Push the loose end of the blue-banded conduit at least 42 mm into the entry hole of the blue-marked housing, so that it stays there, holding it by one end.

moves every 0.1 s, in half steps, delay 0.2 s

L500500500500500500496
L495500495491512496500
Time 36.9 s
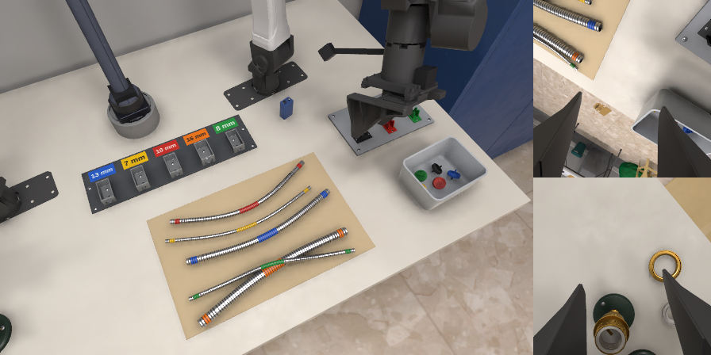C559 R402628261538592489486494401075 L541628348499590457574530561075

L487500488478532488492
L474502481462552480500
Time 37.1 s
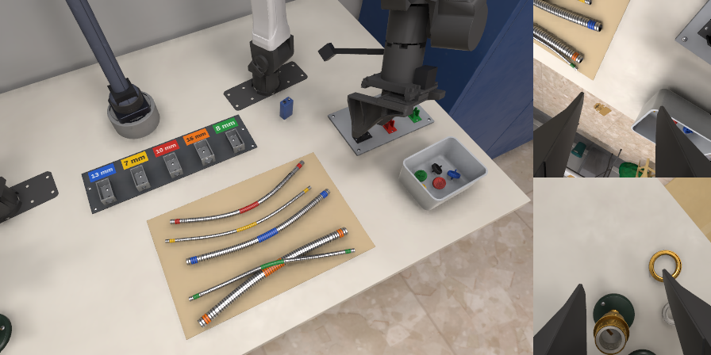C559 R402628261538592489486494401075 L541628348499589455575530559071

L465506474449568472492
L459514469447580464500
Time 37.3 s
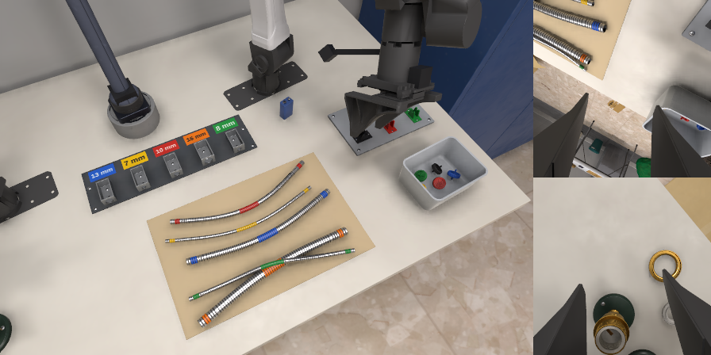C559 R402628261538592489486494401075 L539628347497584446585531543063

L455522468450588454491
L452534469460590446500
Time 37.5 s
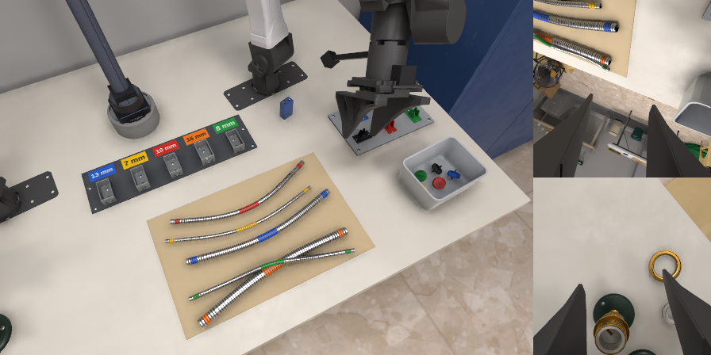C559 R401628261538592489486494401075 L535629344490574434595526514055

L450544470472590441494
L454552471483586440500
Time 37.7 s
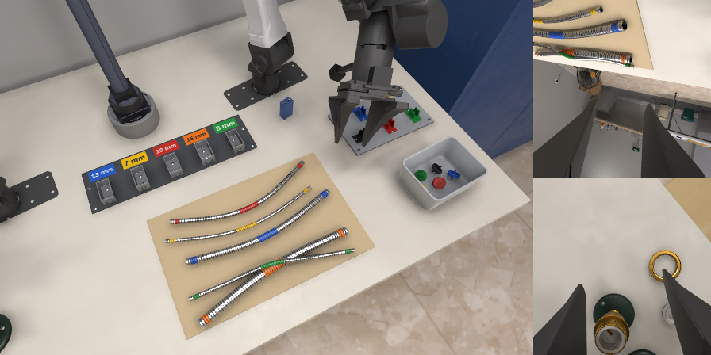C559 R402628261538592489486494401075 L531632341481567428598509483046

L459554475487576445496
L466550481491562454500
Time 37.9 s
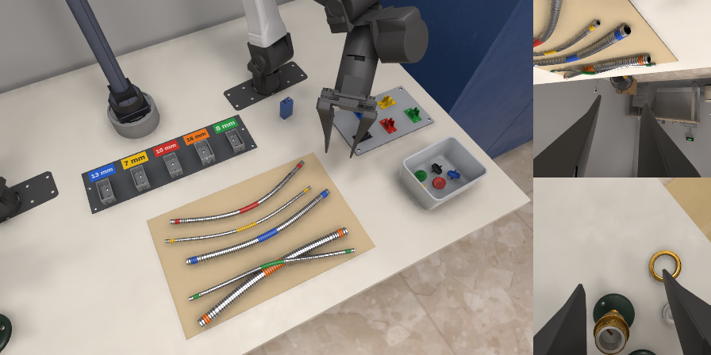C559 R402628261538592489486494401075 L526637338474566430589488456040

L473546485495550462500
L482532489497534472500
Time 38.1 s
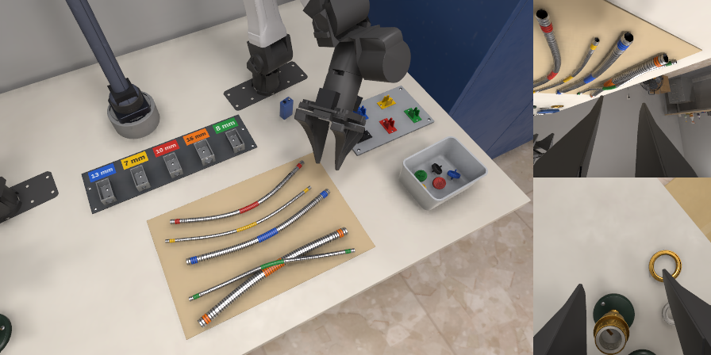C559 R402628261538592489486494401075 L524641336471568433578476442036

L493516494498518485500
L499506498
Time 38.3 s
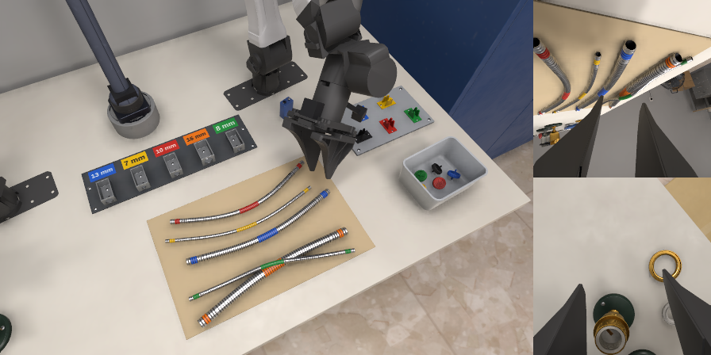C559 R402628261538592489486494401075 L521645335468571437563466430036

hold
L502502501500500500497
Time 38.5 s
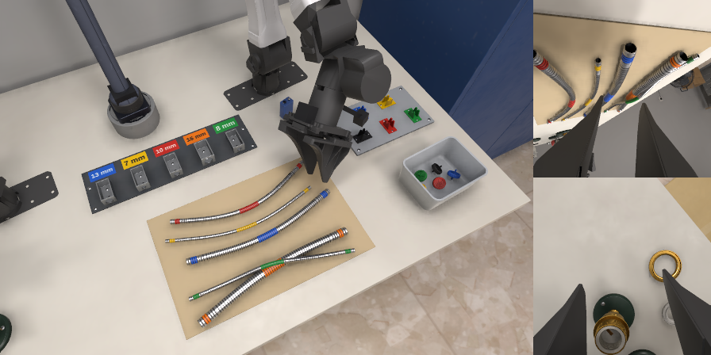C559 R401628261538592489486494401075 L520646335468571438560464428036

L498506493502500501497
L490514483504500501500
